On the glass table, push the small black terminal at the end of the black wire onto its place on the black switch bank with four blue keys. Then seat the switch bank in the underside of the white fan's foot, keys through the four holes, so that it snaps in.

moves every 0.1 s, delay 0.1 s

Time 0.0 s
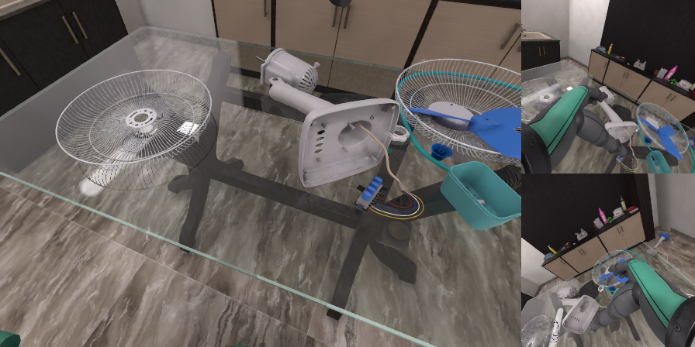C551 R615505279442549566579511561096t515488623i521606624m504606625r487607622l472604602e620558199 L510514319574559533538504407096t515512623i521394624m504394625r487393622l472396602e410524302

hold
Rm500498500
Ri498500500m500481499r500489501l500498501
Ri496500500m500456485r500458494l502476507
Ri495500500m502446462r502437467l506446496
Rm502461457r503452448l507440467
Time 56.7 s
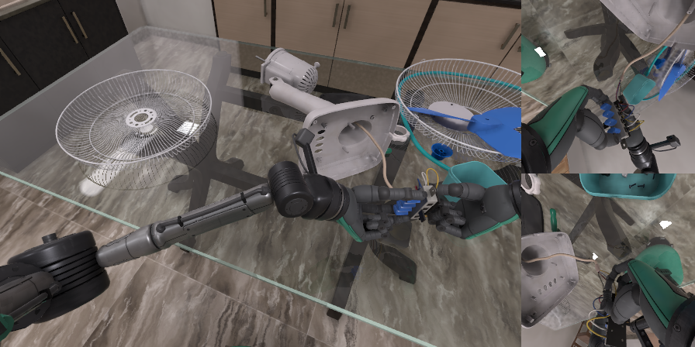C551 R569602316408520535522597503000t518537607i521552609m507545562r490543556l478542550e624551216 L561594308599491495490402484059t515491624i523418626m506415626r490457556l478459551e432588280

R511507515
R506504509
R502501503
hold
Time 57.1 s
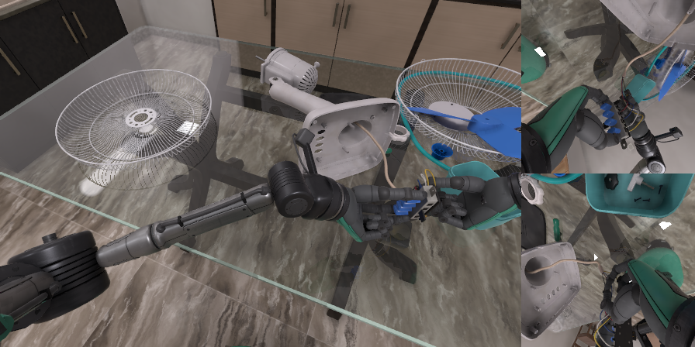C551 R573605321408520534522597503000t518537607i521552609m507545562r490543556l478542550e623555220 L561594308599491495490402484059t515491624i523418626m506415626r490457556l478459551e431588280

hold
R498500500501500503500 L500499500500499503500
R497501500501500506500 L501497500501499506500e508501500
R495501500501499509500 L502495500501499509500e514503498
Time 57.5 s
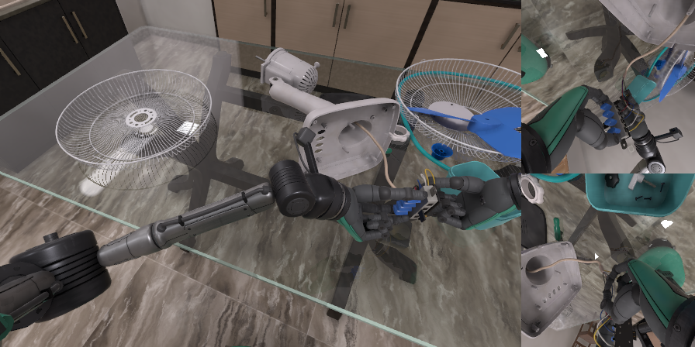C551 R572605321408517534519598503000t518537607i521552609m507545562r490543556l478542550e623556220 L561594308600494496493402483059t515491624i523418626m506415626r490457556l478459551e432588280

R494501501502499511500 L502494500501499511500e519504499
R493500501502499513500 L503494500502499513500e523504500
R492500500502498514500 L503494501502498513500e525502501
R493499500502498513500 L504494501502498513500e526499503
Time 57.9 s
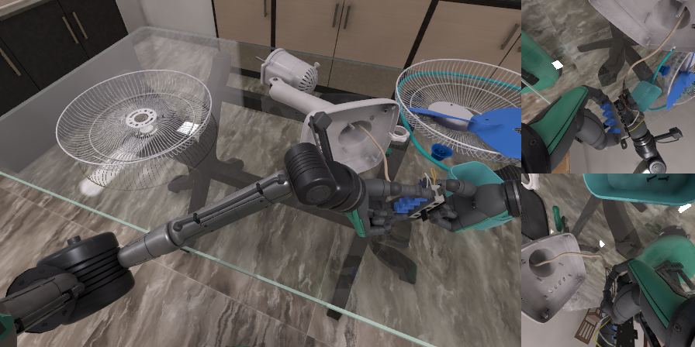C551 R570605322406500533502600506000t518537607i521552609m507545562r490543556l478542550e621560220 L562592309599511497510402481059t515491624i523418626m506415626r490457556l478459551e440590280

R492500500502498513500 L503494500502498514500e524495508
R492499501502499513500 L503495500502498513500
R493499500502499512500 L503496500502498512500
R495498500501499509500 L503496500501499509500
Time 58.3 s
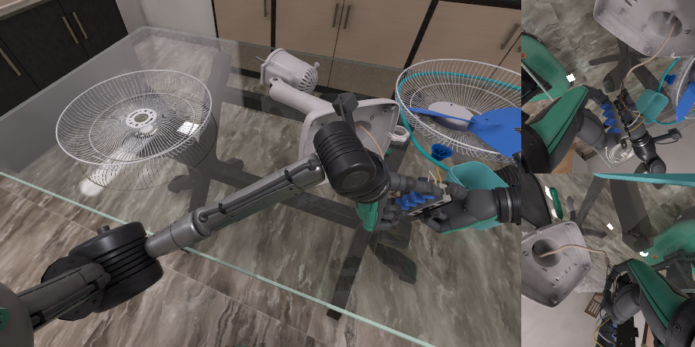C551 R566604322407480530482598509000t518537607i521552609m507545562r490543556l478542550e618566221 L563591309595530501530407479059t515491624i523418626m506415626r490457556l478459551e450588283

R496498500501499507500 L502497500501500507500
hold
R499500499500500501500 L500500500500499501500
hold
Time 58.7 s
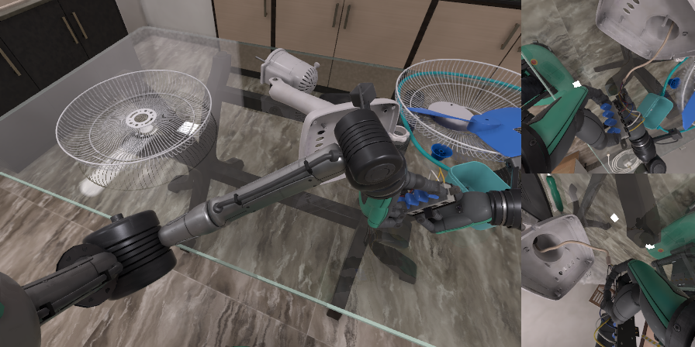C551 R565603322408472529474596510000t518537607i521552609m507545562r490543556l478542550e615569222 L563590309592538502538410478059t515491624i523418626m506415626r490457556l478459551e455585286

hold
hold
R500498497
R500496493500500501500
R501496491
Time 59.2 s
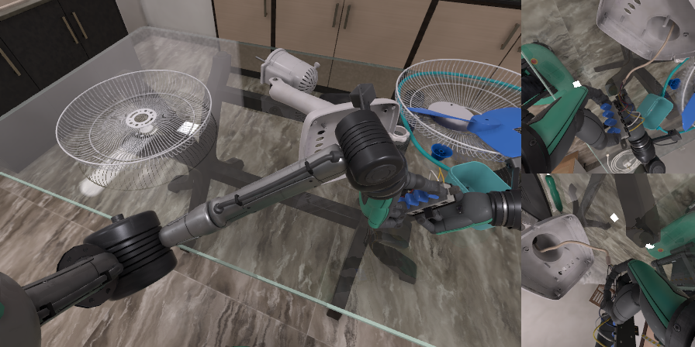C551 R565603321409472529474596510000t518537607i521552609m507545562r490543556l478542550e616569221 L563591309592538502538410478059t515491624i523418626m506415626r490457556l478459551e455585286

R501496491501499501500
R502496492
R501498493
R500498496
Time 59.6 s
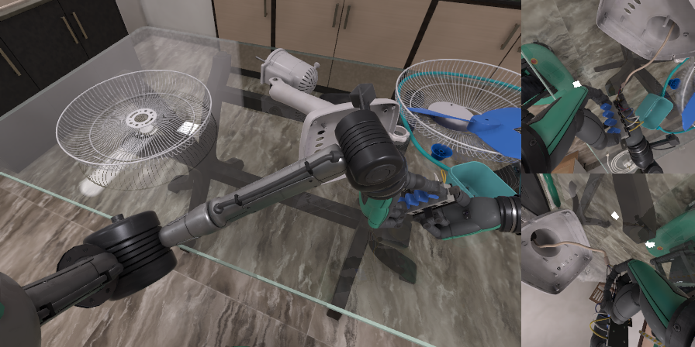C551 R566601317409471529473596510000t518537607i521552609m507545562r490543556l478542550e617567218 L563591309592538502538410478059t515491624i523418626m506415626r490457556l478459551e455585286

R500499498
hold
hold
hold
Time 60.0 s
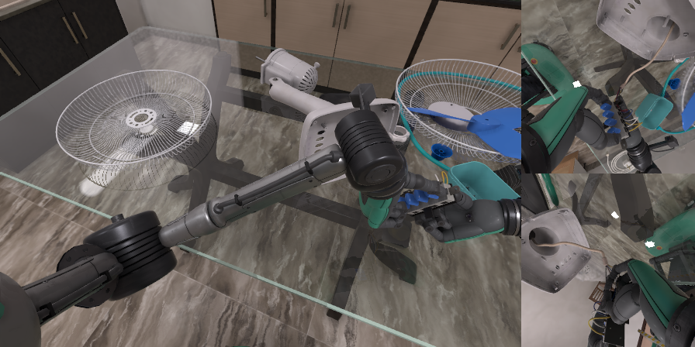C551 R566601316409471528472596510000t518537607i521552609m507545562r490543556l478542550e618566217 L563591309592538502538410478059t515491624i523418626m506415626r490457556l478459551e455585286

R500499500499501500500
R500499499499501499500
R499499499
R498499499
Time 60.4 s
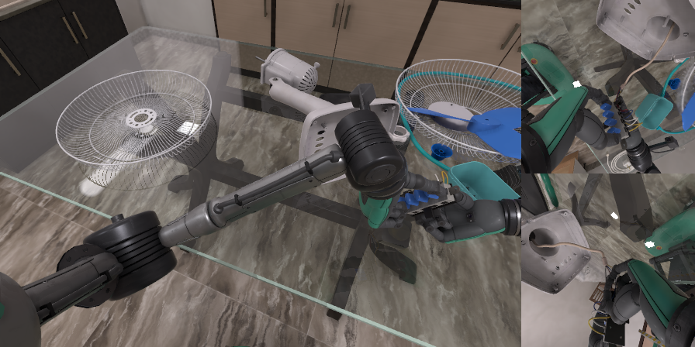C551 R566601316409472530473596510000t518537607i521552609m507545562r490543556l478542550e618566217 L563591309592538502538410478059t515491624i523418626m506415626r490457556l478459551e455585286

R498499499
R498499499
R498499500
R498499500
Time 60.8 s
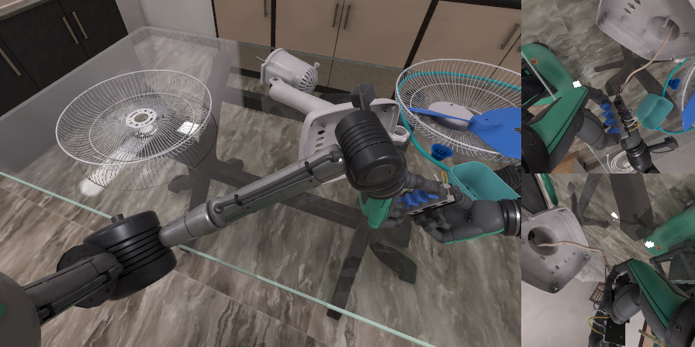C551 R565600316409472529473596510000t518537607i521552609m507545562r490543556l478542550e618566216 L563591309592538502538410478059t515491624i523418626m506415626r490457556l478459551e455585286

R498498500
R498498500
R498499500t500507496
Rt500508496i499492495
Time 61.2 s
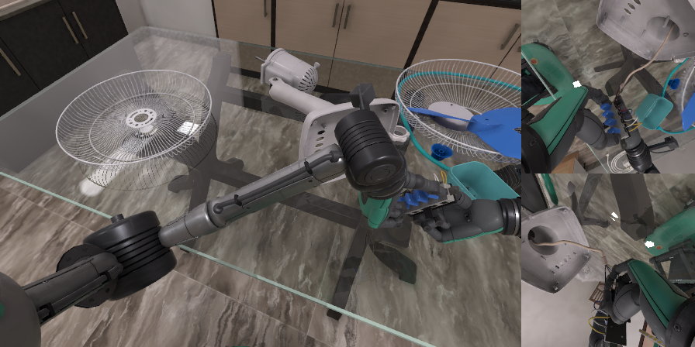C551 R564600316409472529473596510000t518537607i521552609m507545562r490543556l478542550e618566217 L563590309592538502538410478059t515491624i523418626m506415626r490457556l478459551e455585286

hold
hold
Ri502491494
hold
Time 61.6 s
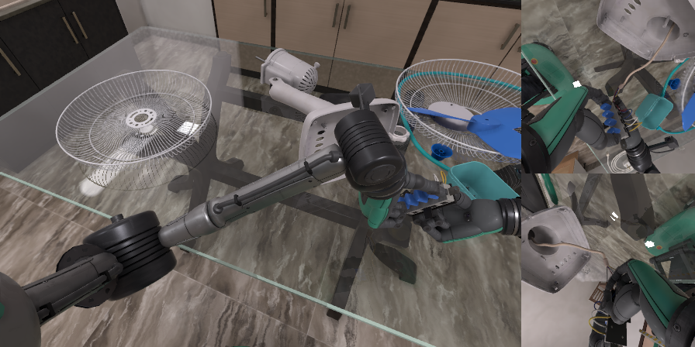C551 R564600316409472529473596510000t518537607i519553609m507545562r490543556l478542550e618566217 L563590309592538502538410478059t514491624i523418626m506415626r490457556l478459551e455585286

R498499499
R497498499
R496498499
R495498500
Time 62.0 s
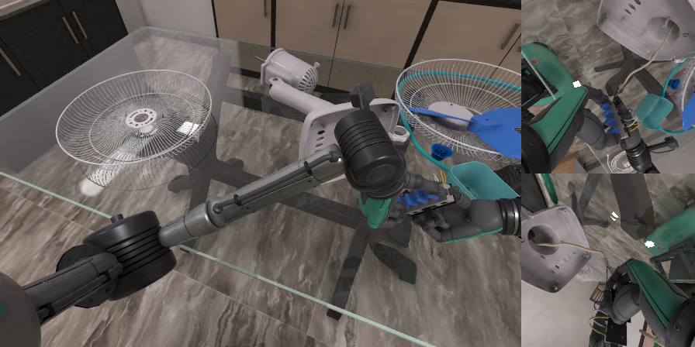C551 R564600316409472530473596510000t518537607i519553609m507545562r490543556l478542550e618566216 L563590309592538502538410478059t514491624i523418626m506415626r490457556l478459551e455585286

R494497500 L501500500
R494497499
R495498499 Lt507456488i498528493m500519494
R495498499 Lt507455488m501516496
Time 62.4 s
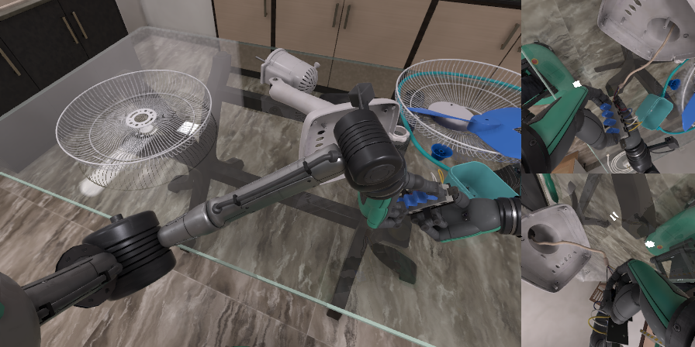C551 R563599316409472530473596510000t519537607i519553609m507545562r490543556l478542550e618566216 L563590309592539503538410478055t513490624i524418626m505422625r490457556l478459551e455585286

hold
hold
R496498499503501500500
R496499499506502501500
